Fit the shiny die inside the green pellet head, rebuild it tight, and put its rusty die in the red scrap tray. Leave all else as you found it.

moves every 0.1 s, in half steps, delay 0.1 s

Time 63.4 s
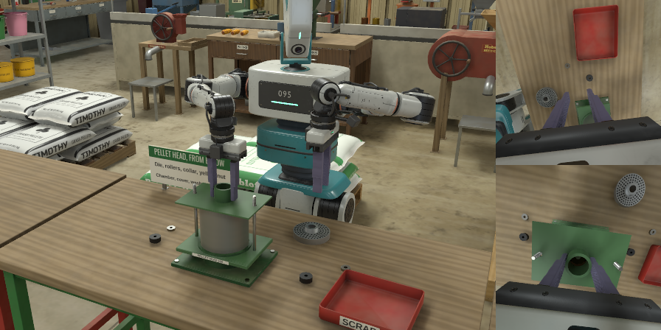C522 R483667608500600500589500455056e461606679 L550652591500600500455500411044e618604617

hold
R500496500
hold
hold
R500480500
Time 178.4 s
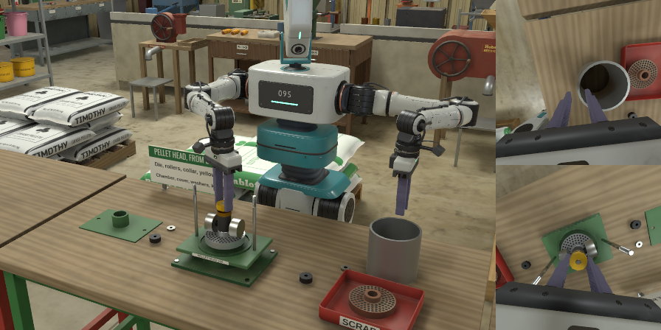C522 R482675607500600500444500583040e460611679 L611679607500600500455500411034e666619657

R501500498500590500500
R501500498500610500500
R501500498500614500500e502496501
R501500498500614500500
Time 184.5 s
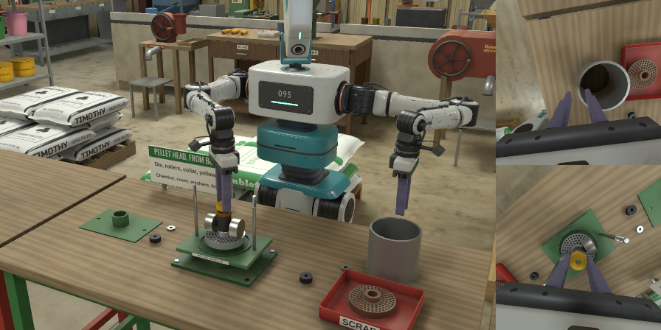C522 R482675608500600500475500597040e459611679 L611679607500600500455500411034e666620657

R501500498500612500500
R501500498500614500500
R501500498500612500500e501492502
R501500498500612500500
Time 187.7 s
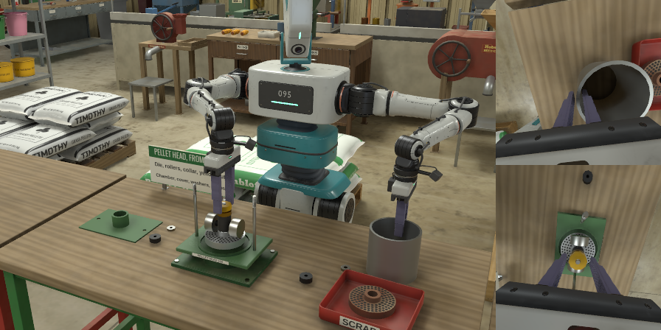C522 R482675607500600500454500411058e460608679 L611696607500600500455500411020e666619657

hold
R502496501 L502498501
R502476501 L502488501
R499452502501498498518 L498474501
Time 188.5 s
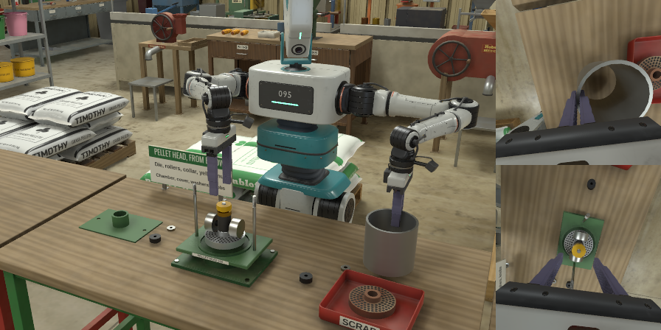C522 R479658609500600500464500407076e459601680 L607688608501600503455503411007e665619654

R419474552500466500500 L423414508
R414496557500466500500 L418416510
R414514557500464500500 L416418510
R414524555502462501500 L416420510e452464447
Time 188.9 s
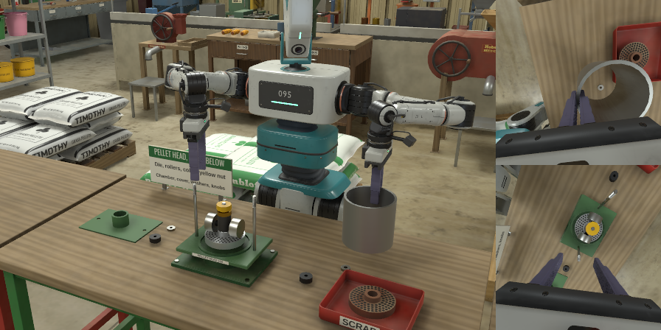C522 R461654620500600499489499401076e444597691 L590670610502600502455503411007e657615642

R414530555502460501500 L416422510
R416536555502460501500 L416422510
R418540554502460501500e453520557 L413424513
R421544553502458501500e459520557 L412426511
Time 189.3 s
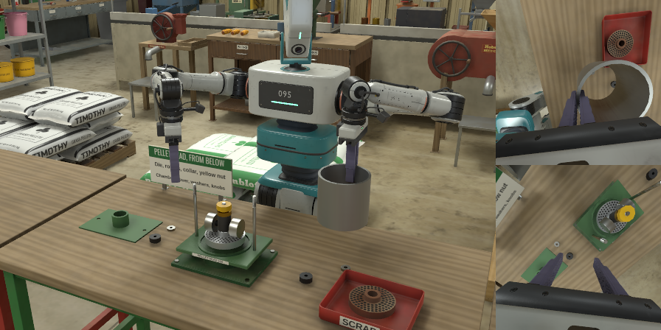C522 R445660631500600499516499401076e430602704 L574656612502600502455503411007e643607629

R421544551500458500500e463522558 L412428511
R421548551500460500500 L411430513
R422550549500460500500 L409430512e422450482
R424552549502460501500 L409432512495502505500e422438495
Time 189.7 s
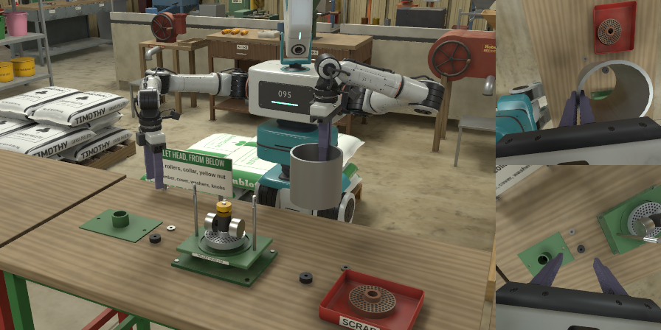C522 R427670642500600499546500411076e421607717 L555641614502600502455503411007e625596621

R426554550502460501500 L407436513e420438503
R426556548500462500500 L404440515e416438512
R425558546500464500500 L403444514e414440519
R427560546500464500500 L399448511e409452522
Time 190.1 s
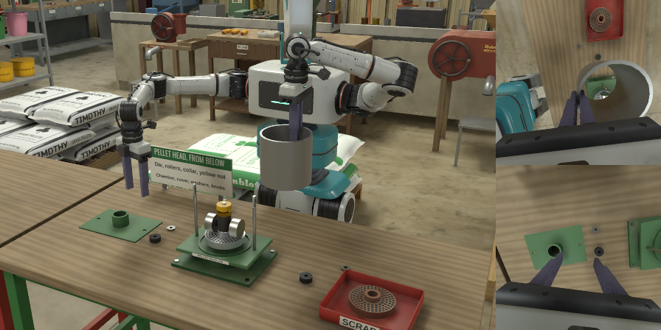C522 R408684654500600500573500431076e417613727 L532627618501600502455503411007e605583620

R431562545499466502500 L397458513e404468523
R439564541499470502500 L397470513e403478527
R454556531499478502500 L405488513e414490526
R472542519500486500500 L416506510e425500523
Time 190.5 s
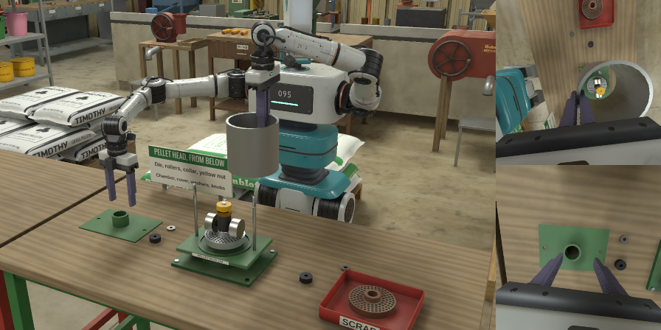C522 R394698663500600500587500451076e415618734 L509619621501600502455502411007e582576625

R487522509 L431526508e442510515
R498504501499498502500 L443544505e459518507
L458564503497498503500e474526495
L470578502e487530488
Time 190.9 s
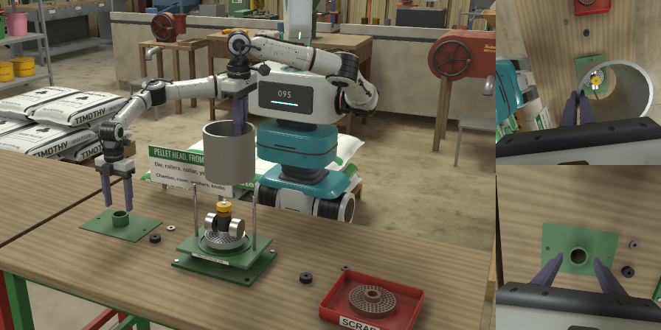C522 R391702665500600500589500455076e415621735 L495626623501600502454502411007e567579629

L483574501e498528485
L492560500e504522487
L499536498e507512490
L500516500e505504495
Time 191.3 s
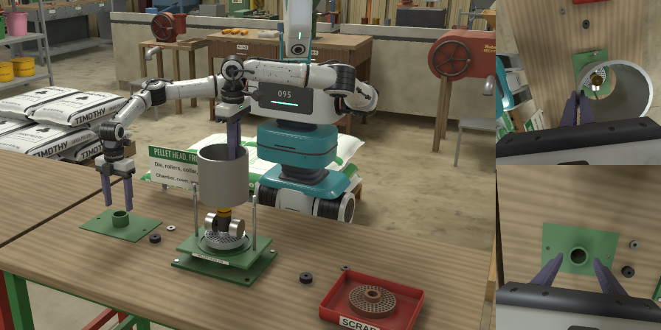C522 R391702664500600500589500455076e415621735 L491645623501600502455502411007e565586626

L500502500e504496499
hold
hold
L501492498493500502500
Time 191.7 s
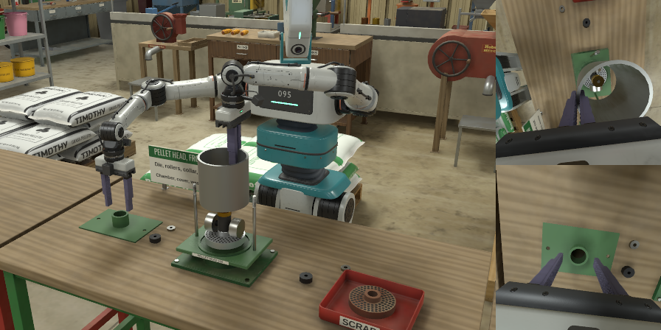C522 R391702664500600500589500455076e415621735 L491647623501600502455502411007e565587625

hold
hold
L500492500495500503500
hold
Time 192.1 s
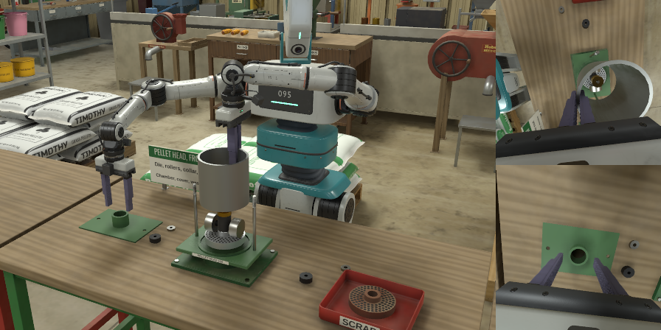C522 R391702664500600500589500455076e415621735 L491647623501600501455501411007e565587625

hold
L498492499495500503500
hold
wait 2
R499528502 L500496500
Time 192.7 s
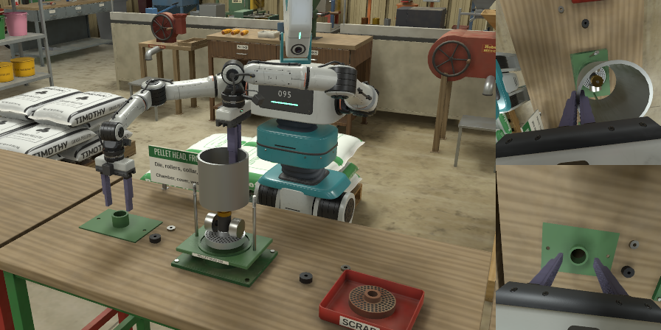C522 R391702664500600500589500455076e415621735 L491646623500600500455500411007e565586625

R499556502500498500500 L499504498495500503500
R499558502 L499520498
R502546499 L498538499
R502532501 L500552500
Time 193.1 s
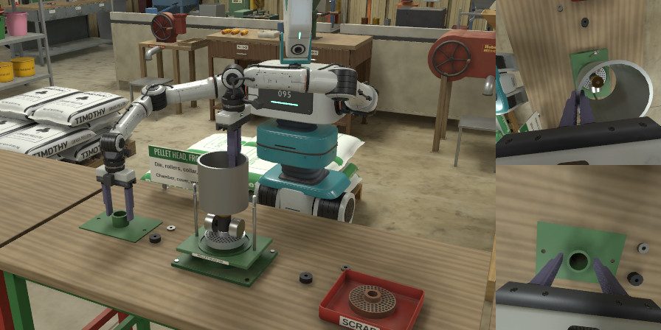C522 R391712665500600500590500456076e415625733 L491651623500600500455500411007e566588624

R500520500 L500562500e501526488
L500568500e499526489
R499502502 L500568500e499530489
L500562500e498528491
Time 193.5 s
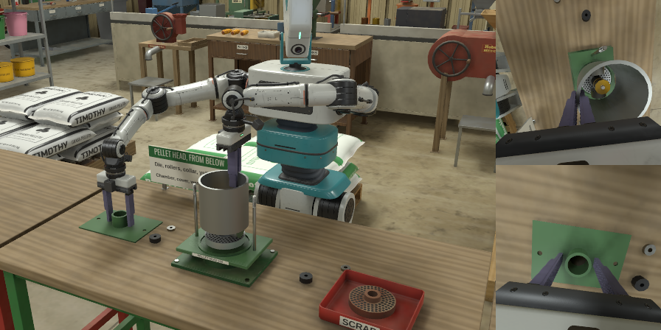C522 R391716664500600500590500456076e416627732 L491666623500600500455500411007e566595622

L500556500e495522495
L499540498e497514497
L500526500e497512497
L498514499e496504499
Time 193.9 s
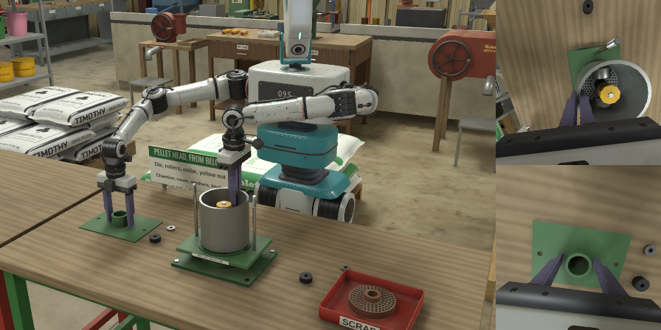C522 R391717665500600500590500456076e416627732 L491679623500600500455500411007e565601620

R500498500500500500460 L500508500e498500499
R500500500500500500460 L500502500e500496500
R500500500500500500460 Le500498500
hold
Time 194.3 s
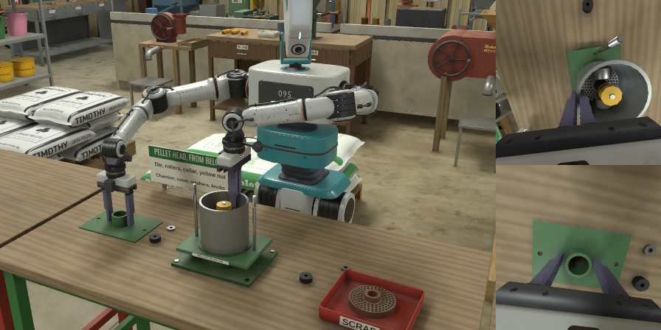C522 R391716665500600500590500456076e416627732 L491681623500600500455500411007e565602620

R502500501500500500460
R500500500500500500460
R500500500500500500490
R500500500500500500490
R500500500500500500490
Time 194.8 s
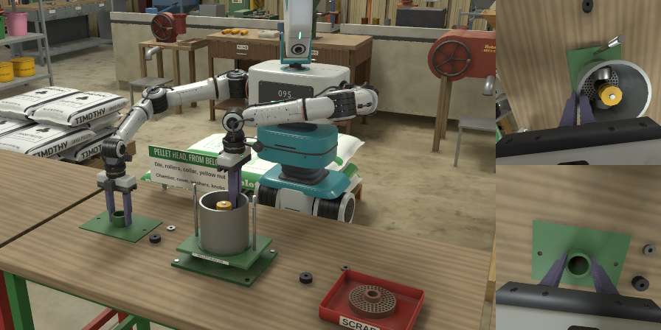C522 R391716665500600500590500456055e416627732 L491681623500600499455499411007e565602620

hold
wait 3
L500508500502500501527
hold
hold
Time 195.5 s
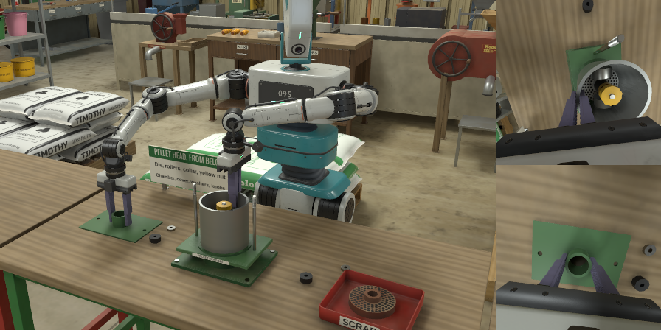C522 R391716665500600500590500456056e416627732 L491681623500600500455500411007e565602620

hold
hold
L501500498500500500500
L500498500
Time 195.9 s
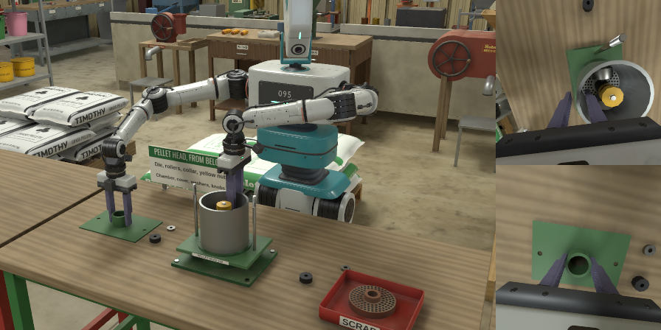C522 R391716665500600500590500456056e416627732 L491682623500600500455500411034e565603620

hold
R500494500 L498488499
R500482500 L500470500
R501456498 L500448500
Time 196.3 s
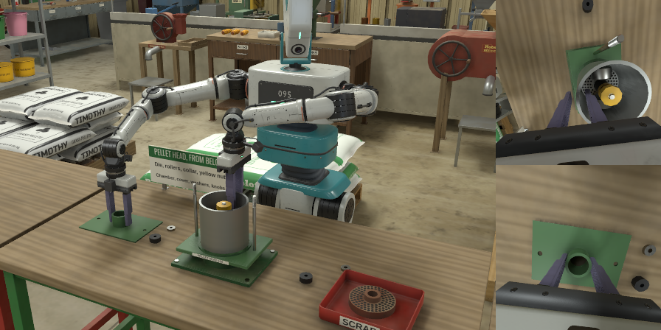C522 R391716665500600500590500456056e416627732 L490680623500600500455500411034e565602620

R504426495 L502428501e506462508
R510406494 L509424498500498500510e510460507
R515396492 L519434493500496500500e518466503
R523394486 L540458484500494500500e540476492
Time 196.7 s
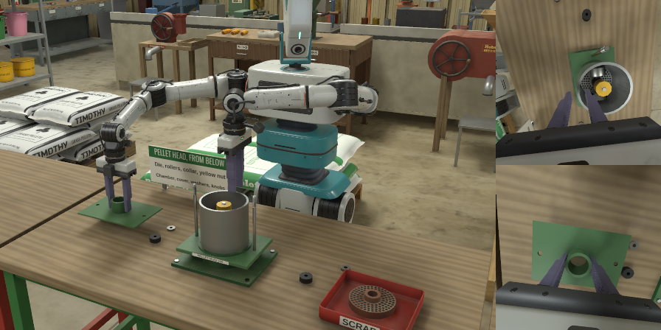C522 R392700664500600500590500456056e415622734 L492665623500600500456500410034e566595621

R533398480 L567486475500492500500e566488481
R543404473 L583512469500492500500e582502475
R550410468 L590532467500490500500e586512476
R556416464 L590546467501488498500e582518481
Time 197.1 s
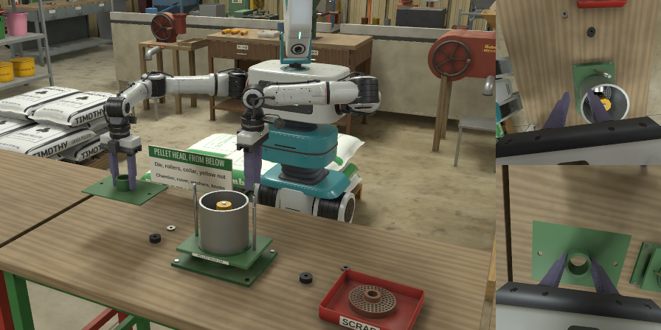C522 R400679659500600500590500456056e415613733 L506663617499600500461499408044e579592618

R563424461e514464464 L588552468501488498500e581524485
R570430457e516466459 L586554468500488500500e579526491
R575438454e519470455 L586556468500488500500e576526496
R578446451e524472451 L583558469501486498500
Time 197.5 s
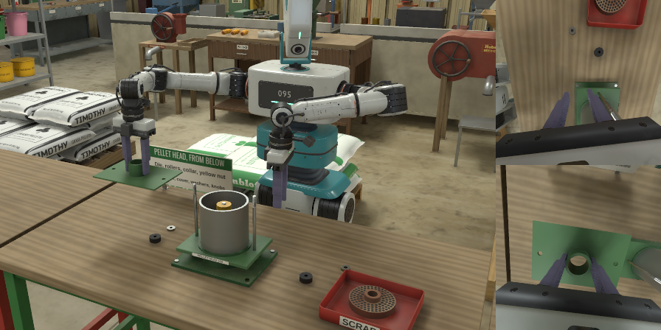C522 R415663650500600500590500456056e418606726 L526675610499600500470500405044e598597615

R579450447e528476444 L581560471501486498500
R581458448e532476445 L581562471500488500500
R585464447e536476444 L581562471500488500500
R587470448e541482441 L581564471500488500500
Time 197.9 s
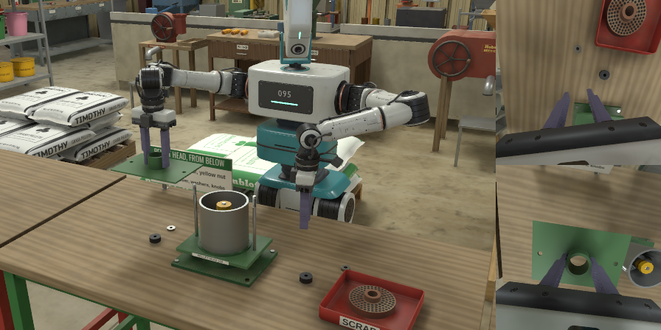C522 R432653639500600500590500456056e424600714 L544689604499600500480500402044e614604616

R588474446e548482441 L579564470498488499500
R588480444e552486440 L578564472498488499500
R588484444e558486439 L576564472500490500500
R588492446 L567558475500492500500
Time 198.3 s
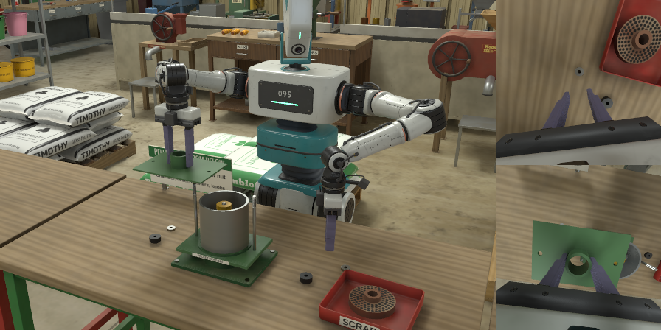C522 R452649627500600500590500456056e435597700 L561703597499600500489500401044e628610619

R588496446 L551544481501494498500
R588502446498502499500 L532526488
R586508445
R576516453
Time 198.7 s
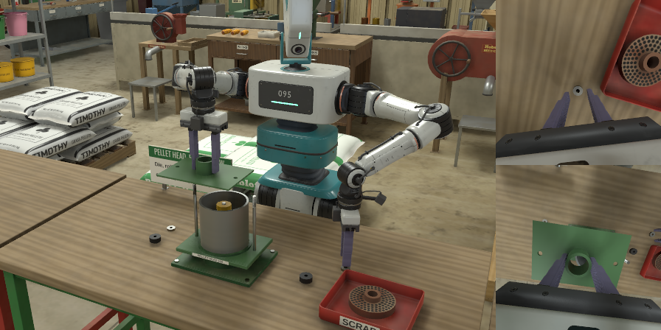C522 R472649614500600500589500455056e450596687 L571711594500600501492501400044e634615622

R558522464
R533524480
R510518493e510504494
R501510498
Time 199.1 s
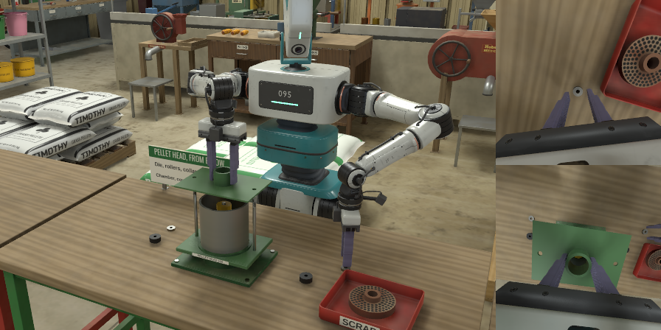C522 R483655608500600500589500455056e463599679 L571711594500600500492500400044e634615622

hold
hold
hold
R499500502
R499504502
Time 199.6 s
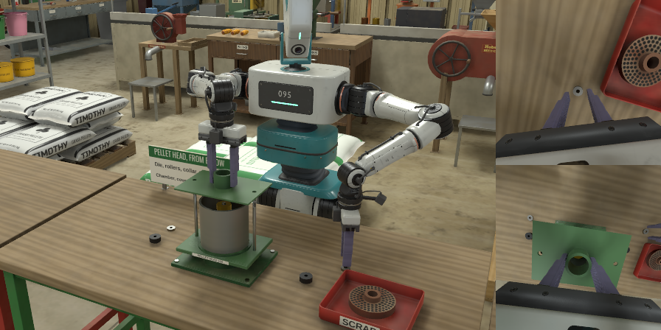C522 R483656608500600500589500455056e463600679 L571711594500600500492500400044e634615622

R502510501
R502514501
R502522501
R499528502
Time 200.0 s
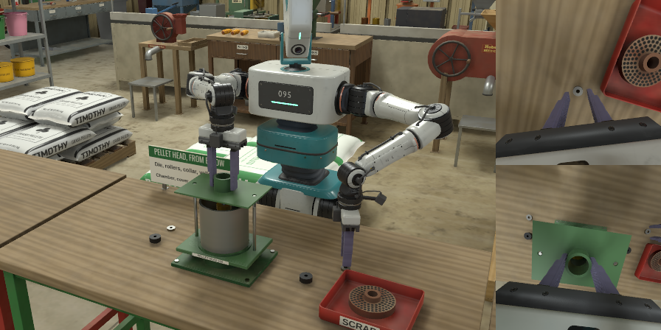C522 R483659608500600500589500455056e462601679 L571711594500600500492500400044e634615622

R499526502
R500522500
R500516500
R499508502
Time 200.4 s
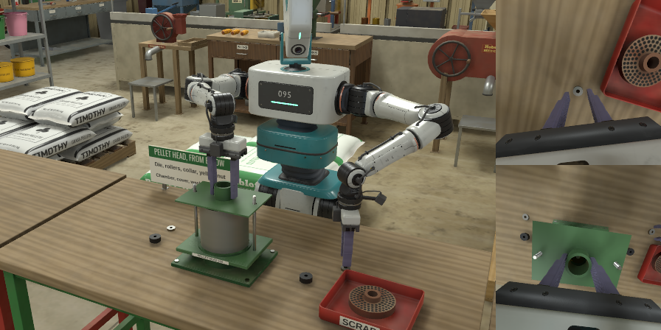C522 R483666608500600500589500455056e461604679 L571711594500600500492500400044e634615622

R499502502
hold
hold
R500502500500500500520
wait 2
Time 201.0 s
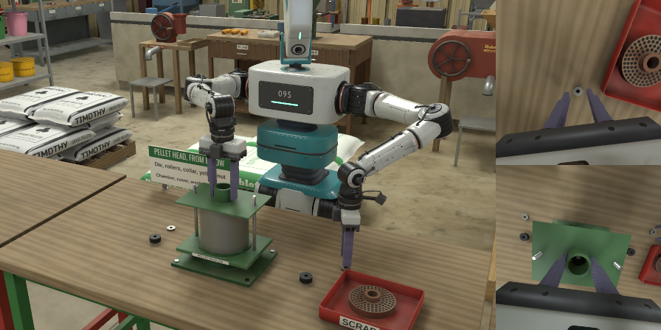C522 R482666608500600500589500455056e460605679 L571711594500600500492500400044e634615622

hold
hold
hold
R502490501
R502472501
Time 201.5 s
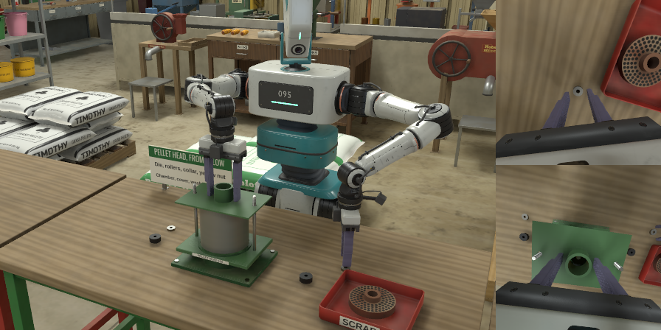C522 R482667608500600500589500455076e460605679 L571711594500600500492500400044e634615622

R500456500
R500448500
R491450510500498500468e498468508
R476460527500496500500
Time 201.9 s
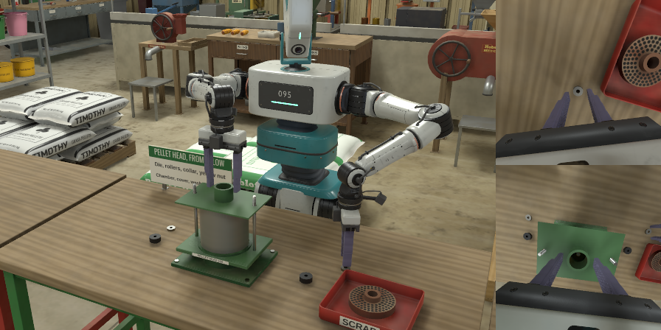C522 R483660608500600500589500455076e462602679 L571711594500600500492500400044e634615622

R454470545500494500500 L500500500
R437480563500492500500
R427492575502490501500
R427502577502488499500e416498570
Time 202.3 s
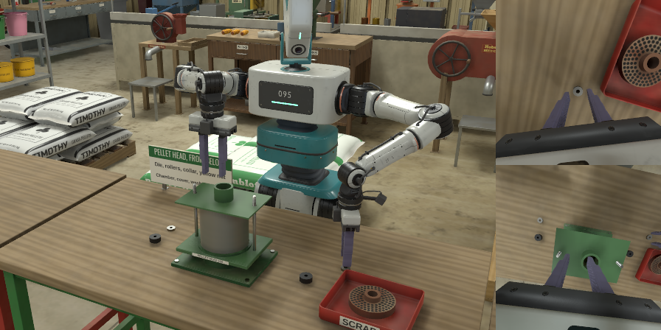C522 R475652615500600499591500458044e449597687 L571711594500600500492500400044e634615622

R427514575502488499500
R427526575502488501500
R432542572502488501500
R436552567502488499500
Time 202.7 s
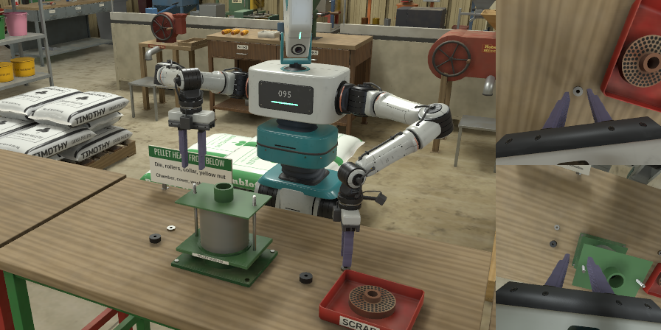C522 R459653632500600499594500466044e431599704 L571711594500600500492500400044e634615622

R442564561502488499500
R448574554500488500500e464530561
R454584547500488500500
R462590539500488500500
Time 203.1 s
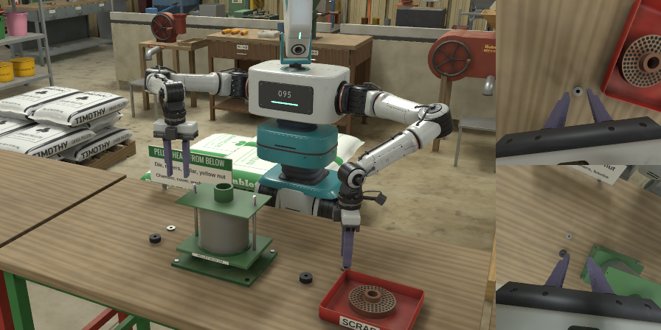C522 R444668647500600500597500476044e420606719 L571711594500600500492500400044e634615622

R471596531502488501500
R477600525502488501500
R483602518500488500500
R489604511500490500500e498534506
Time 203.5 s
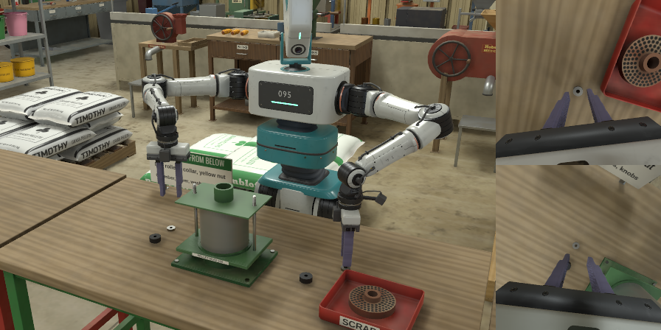C522 R437689655500600500599500486044e417616727 L571711594500600500492500400044e634615622

R492592506499492502500
R497570503499494502500
R499542502
R500518500
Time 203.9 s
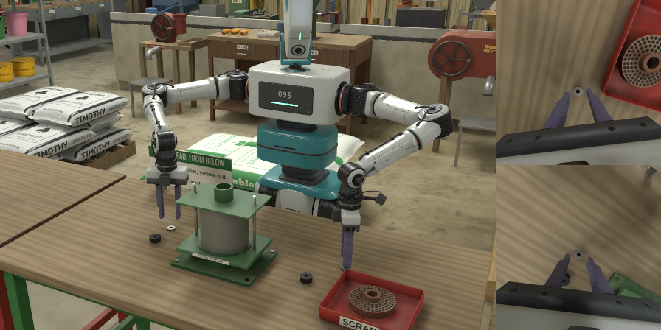C522 R435709657500600500600500492044e417623727 L571711594500600500492500400044e634615622

R501502498498500499500
R500498500
hold
R500500500
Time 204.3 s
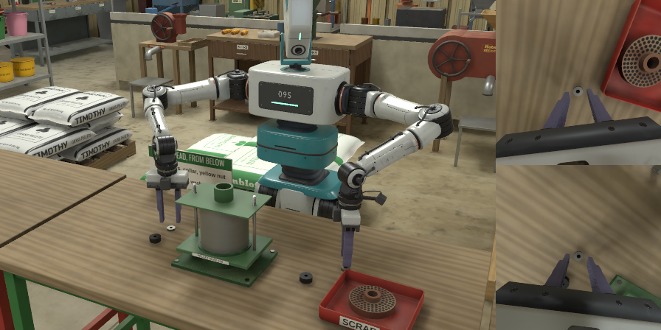C522 R435711657500600500600500493044e417624727 L571711594500600500492500400044e634615622

hold
hold
R500520500 L499520502
R502536501 L501538502
R502536501 L502536501
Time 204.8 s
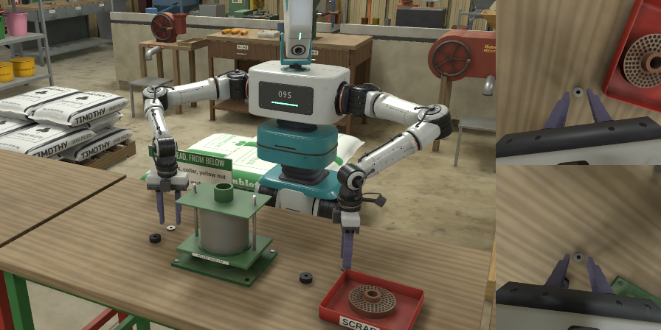C522 R435714657500600500600500493044e417625727 L571714594500600501492501400044e633616622

R500524500 L500522500e495502496
R498510499 L498510499498500501500e496496499
L500504500
hold
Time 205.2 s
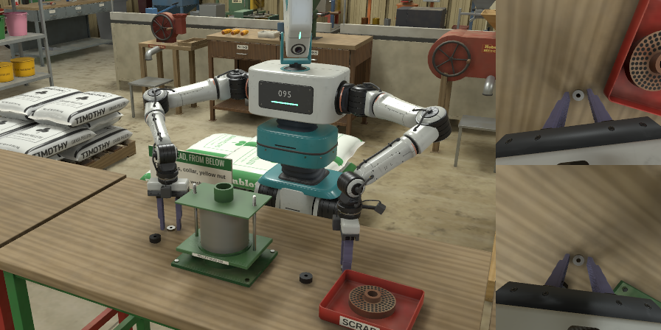C522 R435719657500600500600500493044e418627726 L571719594500600500492500400044e632617621

R500500500500500500460 L500498500500500500460
R500500500500500500460 L500498500500500500460
R500500500500500500460 L498500499500500500460
R502500501500500500471
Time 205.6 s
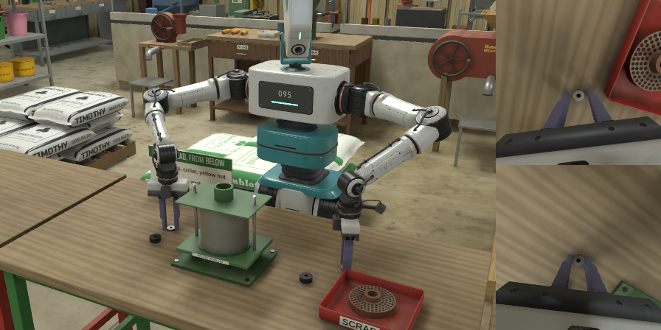C522 R435719657500600500600500493029e418627726 L571719594500600500492500400044e632617621

L500500500
R500500500 L502500501500500500471
R500498500 L500498500
R500488500 L500488500
